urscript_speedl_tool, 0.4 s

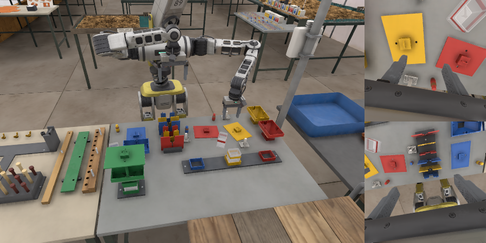R -32 477 949, 0 100 0, -97 0 -23, 110. L 299 730 1003, 0 100 -1, -99 0 -13, 70. Base. Camera 1651, 2 61 79, 100 -3 0

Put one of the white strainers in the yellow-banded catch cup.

speedl(in_tool([0.000, 0.000, 0.000, 0.00, 0.00, 0.00]), a=5) # right
rq_move(0) # right
speedl(in_tool([-0.220, -0.045, -0.001, 0.00, -0.01, 0.03]), a=5) # left
rq_move(92) # left
set_base([0.000, 0.000, 0.000])
